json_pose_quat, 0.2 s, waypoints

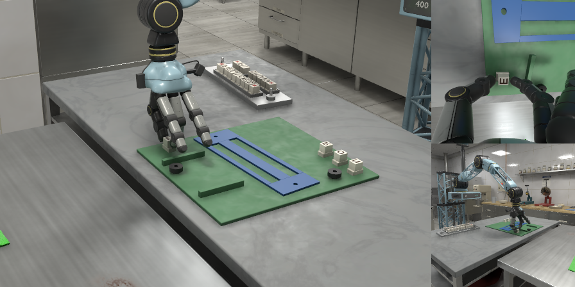R 861 -299 42, 4 12 -99, 30 94 13, 29, tips 0 -27 176, 30 125 157, 0 25 178, -30 125 157. Camera 1883 733 702, -68 -60 -42, -66 75 2
{"arm": {"position": [0.861, -0.299, 0.042], "rotation": [0.010, 0.154, 0.986, 0.063], "gripper": 0.029, "thumb": [0.000, -0.027, 0.176], "index": [0.030, 0.125, 0.157], "middle": [0.000, 0.025, 0.178], "ring": [-0.030, 0.125, 0.157]}}

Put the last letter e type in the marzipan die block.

{"arm": {"gripper": 0.021, "thumb": [0.000, -0.023, 0.176], "middle": [0.000, 0.021, 0.178]}}
